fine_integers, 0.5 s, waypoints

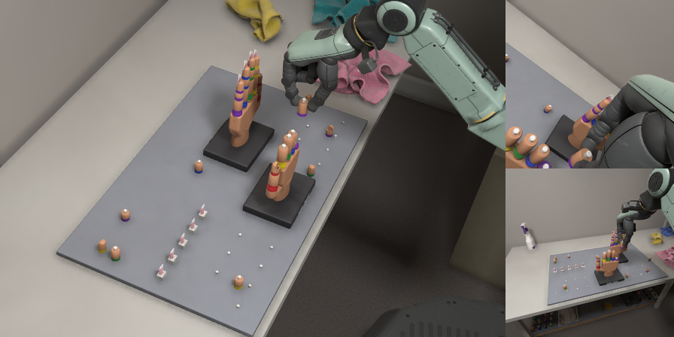R 505 -69 216, 0 -1 -100, 96 -28 0, 4, tips 19 39 148, 21 71 151, 8 54 76, -13 51 68. Base. Camera 523 1120 1154, 3 -73 -69, -98 -14 10
50507,-6899,21600,25081,18784,-98,367,1925,3944,14834,2125,7075,15050,840,5366,7582,-1338,5080,6783,0,0,0

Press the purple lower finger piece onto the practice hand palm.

50841,-5031,20200,25111,18889,-75,0,2038,5288,14429,2326,5739,14508,838,5365,7567,-1336,5084,6776,-21,0,1
